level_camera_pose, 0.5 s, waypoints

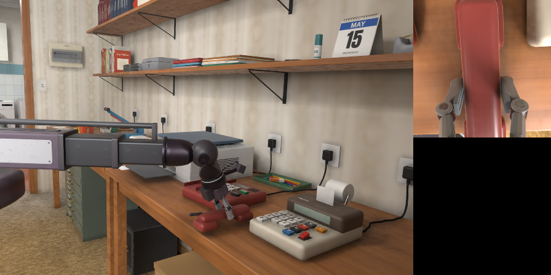R 63 347 887, 33 92 23, 56 0 -83, 35. Camera 392, 0 15 99, 100 -3 0
R516587472533592523556500417035

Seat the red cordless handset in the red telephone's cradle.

R516573472533592523556500417026
